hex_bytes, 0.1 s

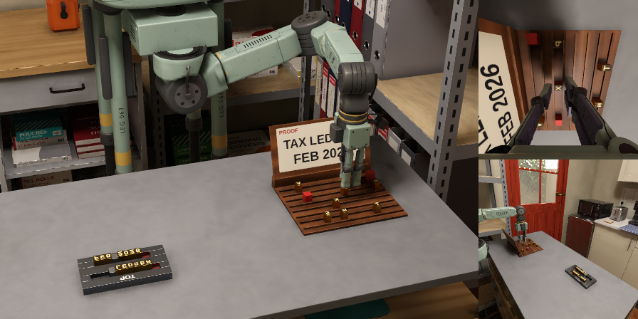R 250 940 1510, 0 100 0, 30 0 -96, 23. Base. Camera 998, 0 51 86, 100 0 0

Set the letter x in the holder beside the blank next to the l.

80080081A800800800CDF800800800
